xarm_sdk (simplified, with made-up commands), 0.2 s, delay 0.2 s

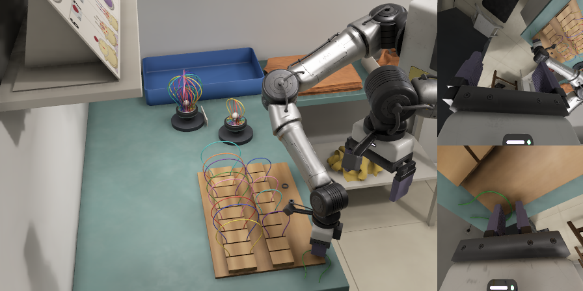R 480 -19 849, 6 -3 -100, -81 -59 -3, 22. L 620 213 1328, 0 0 -100, 0 -100 0, 94. Base. Camera 1278 666 1976, -46 -65 -60, -80 59 -3
right.set_servo_cartesian([480.4, -18.8, 848.7, -178.1, -3.5, -54.0])
right.set_gripper_position(202)
left.set_servo_cartesian([619.8, 212.7, 1327.5, -180.0, 0.0, 0.0])
left.set_gripper_position(850)
base.move(0.0, 0.0, 0.0)

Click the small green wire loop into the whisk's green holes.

right.set_servo_cartesian([479.9, -18.3, 838.6, -177.1, -6.0, -54.0])
left.set_servo_cartesian([619.8, 212.5, 1327.5, -180.0, 0.0, 0.0])
